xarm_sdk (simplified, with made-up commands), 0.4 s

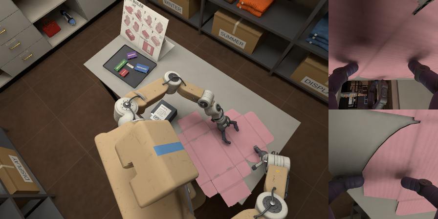R 557 -142 5, 24 17 -96, -4 99 16, 50, tips 0 -34 130, 0 32 131. L 494 29 17, 29 -63 -72, 91 42 -1, 76, tips 0 46 146, 0 -46 147. Base. Camera 85 -104 1125, 11 40 -91, 88 -46 -9
right.set_servo_cartesian([557.1, -141.8, 5.1, 170.2, 13.9, 179.9])
right.set_gripper_position(334)
right.move_thumb(0.0, -34.2, 130.1)
right.move_index(0.0, 32.0, 130.6)
left.set_servo_cartesian([494.4, 29.3, 17.1, -179.6, 44.3, 115.4])
left.set_gripper_position(514)
left.move_thumb(0.0, 46.4, 145.9)
left.move_index(0.0, -46.5, 146.5)
base.move(0.0, 0.0, 0.0)

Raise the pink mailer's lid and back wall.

right.set_servo_cartesian([557.8, -134.6, 7.7, 170.0, 13.9, 179.9])
right.set_gripper_position(252)
right.move_thumb(0.0, -31.2, 130.4)
right.move_index(0.0, 32.1, 130.5)
left.set_servo_cartesian([493.6, 29.0, 9.9, -179.5, 43.7, 115.5])
left.set_gripper_position(500)
left.move_thumb(0.0, 46.9, 146.2)
left.move_index(0.0, -43.7, 147.4)
